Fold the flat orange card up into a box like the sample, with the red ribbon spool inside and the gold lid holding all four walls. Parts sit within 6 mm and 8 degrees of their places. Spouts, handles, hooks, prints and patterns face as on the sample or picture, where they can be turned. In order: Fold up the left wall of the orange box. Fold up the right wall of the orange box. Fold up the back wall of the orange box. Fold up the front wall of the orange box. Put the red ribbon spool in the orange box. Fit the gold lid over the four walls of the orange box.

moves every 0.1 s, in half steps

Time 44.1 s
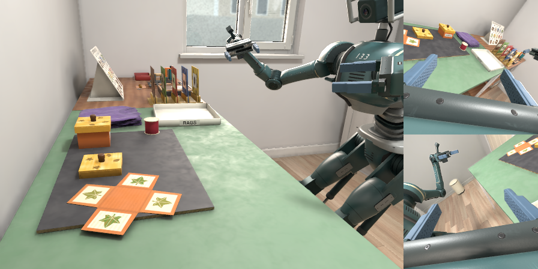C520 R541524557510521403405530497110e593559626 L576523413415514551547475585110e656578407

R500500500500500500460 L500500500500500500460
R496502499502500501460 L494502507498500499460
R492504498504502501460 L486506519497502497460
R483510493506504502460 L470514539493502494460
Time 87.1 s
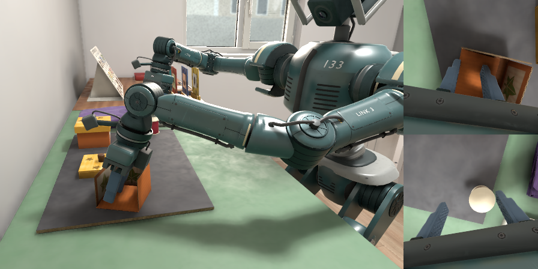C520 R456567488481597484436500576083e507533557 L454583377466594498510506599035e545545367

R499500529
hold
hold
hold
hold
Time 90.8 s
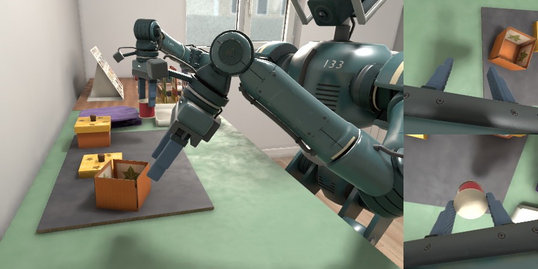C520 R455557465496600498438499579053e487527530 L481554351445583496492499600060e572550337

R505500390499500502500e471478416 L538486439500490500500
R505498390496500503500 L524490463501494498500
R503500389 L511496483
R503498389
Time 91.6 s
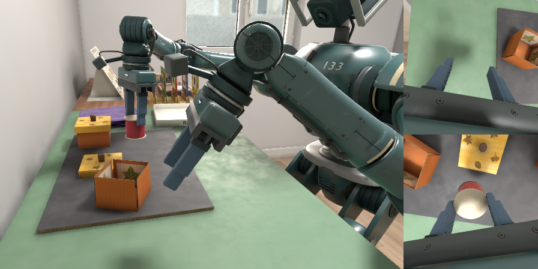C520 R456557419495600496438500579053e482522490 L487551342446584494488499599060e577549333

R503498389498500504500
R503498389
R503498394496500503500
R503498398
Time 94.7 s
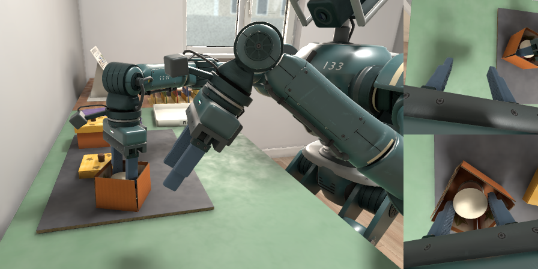C520 R458578383495600497438499579058e497528450 L487551342446584494488499599060e577549333

R499440502
R497428505497498501487
R486446518492486503500
R476476535486476506500
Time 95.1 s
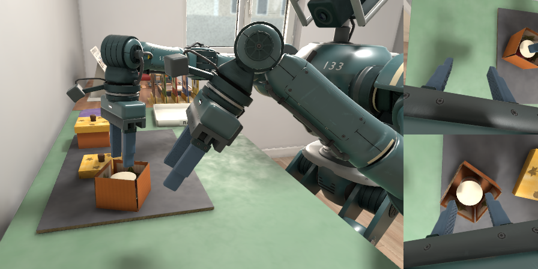C520 R457565385494600494435501576045e496522453 L487551342446584494488499599060e577549333

R467494546480470508500
R462500557475462510500
R457504566471454512500
R455508571469452513500
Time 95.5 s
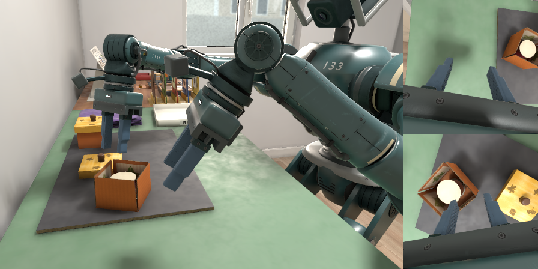C520 R449565396491596475417506556045e484526477 L487551342446584494488499599060e577549333

R455506571468450515500
R455504571468450515500
R457504570469450513500
R457506570469452513500
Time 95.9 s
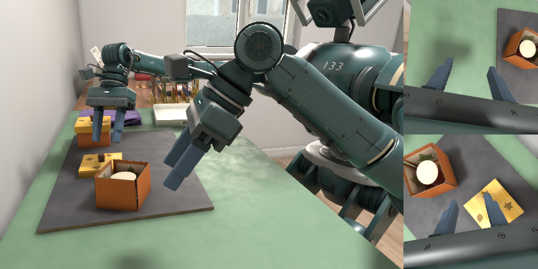C520 R440566411495587451402506521045e481534501 L487551342446584494488499599060e577549333

R459506567470454514500
R469504552477464511500
R481502533486474506500
R492500516494486504500
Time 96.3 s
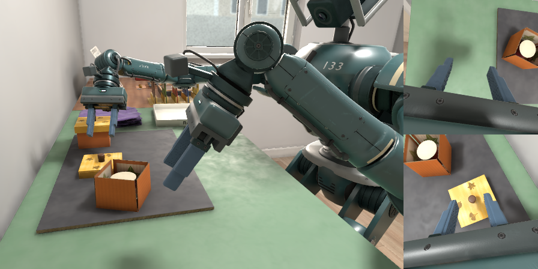C520 R433567422504577437400500494045e482540510 L487551342446584494488499599060e577549333

hold
R500500500
hold
R500502500500500500493
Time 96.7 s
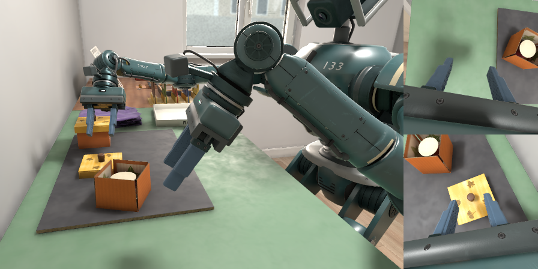C520 R433567423505577436400499492045e482540510 L487551342446584494488499599060e577549333

R501512494
R505526487
R507544477
R506556474500500500494
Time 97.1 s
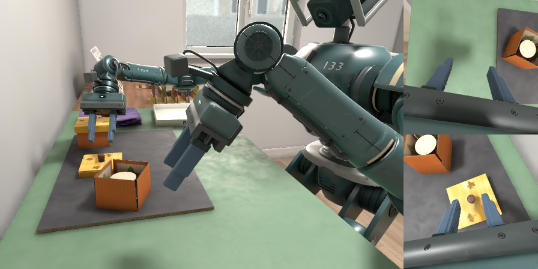C520 R434572421505577436400499492038e482542509 L487551342446584494488499599060e577549333

R503552477
R502538483
R502520492
hold
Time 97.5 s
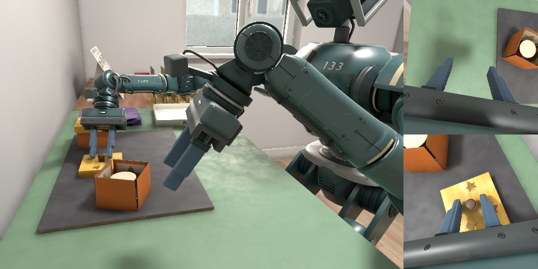C520 R434580417505577436400499492032e483546507 L487551342446584494488499599060e577549333

R500500500
R500500500500500500483
hold
R500500500
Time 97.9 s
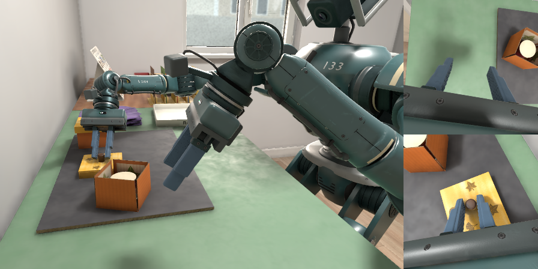C520 R434581417504577436400499492018e483546507 L487551342446584494488499599060e577549333

hold
hold
hold
R500484500500508500500
R500464500500518500500
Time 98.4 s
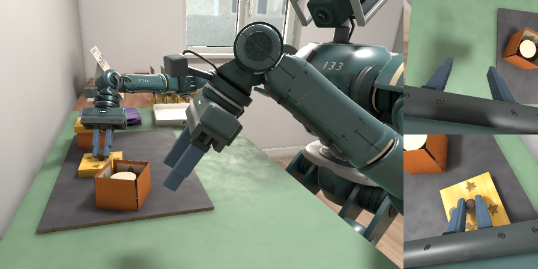C520 R434579417502577436400499495017e483546507 L487551342446584494488499599060e577549333

R501438498500532500500
R502424496500546500500
R509434491500556500500
R515456488501560498500
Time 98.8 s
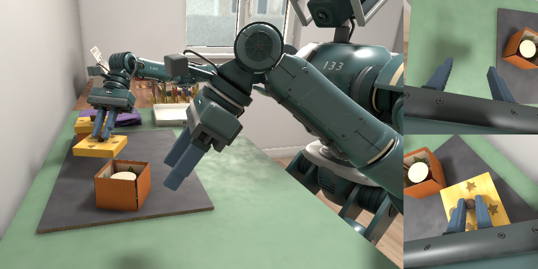C520 R435565416480577439404498529017e482539513 L487551342446584494488499599060e577549333

R519472485501564498500
R520480483500564500500
R521484481500562500500
R522488484499562497500
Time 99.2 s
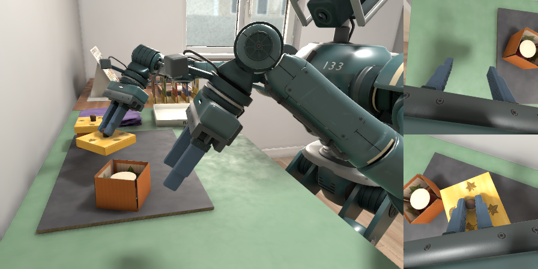C520 R439561412456577454426498568017e481535510 L487551342446584494488499599060e577549333

R524488483499564497500
R526492484500566500500
R528494481500564500500
R529496479500564500500
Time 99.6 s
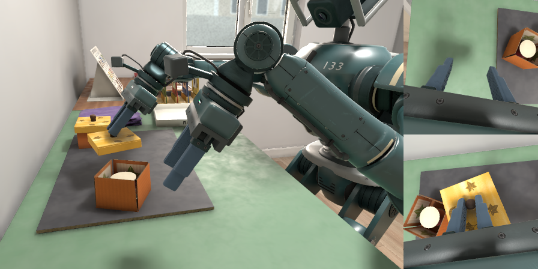C520 R445559408440577478464499593017e481532496 L487551342446584494488499599060e577549333

R531496480500564500500
R532500481500564500500
R533502479501562498500e522472408 Le502500501
R532500481501558498500e527452417
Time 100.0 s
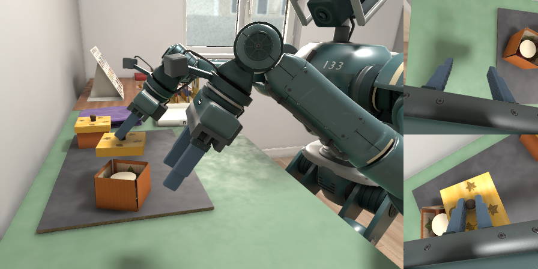C520 R452559404437577506509499600017e484529477 L487551342446584494488499599060e577549333

R526498484500544500500e525454434
R518500491500530500500e519470458
R509500496500516500500e511484479
R503500499e504494493
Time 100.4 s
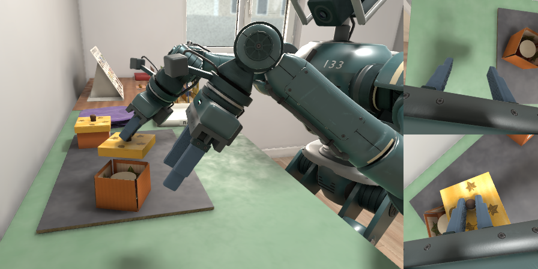C520 R455559402439577519528499596017e488521467 L487551342446584494488499599060e577548333

hold
hold
R501500485496498498500 L505498494
R499498466494500495500 L516494486
R500498439488500492500 L532490472
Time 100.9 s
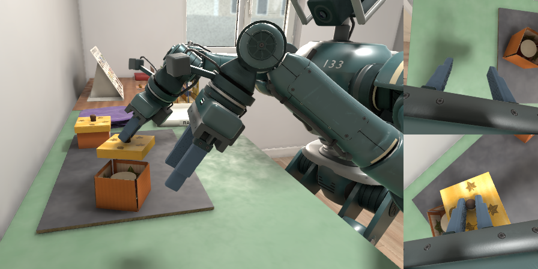C520 R455559399440578517528501596017e489521465 L489551341446584494487499599060e579548333

R499498423486500488500 L545488460
R502502431487500491500 L556484452
R500508455492500494500 L559482451
R500514478 L556482452
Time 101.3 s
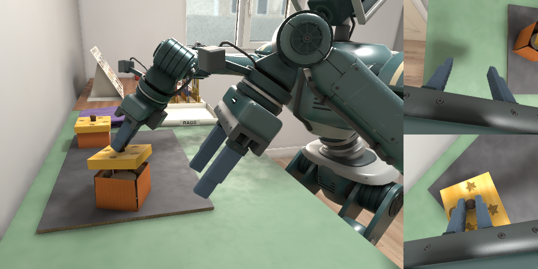C520 R455559386445583511528506596017e495522454 L500548332445584494487499599060e589547328

R501518489 L550486456
R505518491501500503500 L537490467
R508516488503500504500 L523492481
R507516490506500505500 L512496490
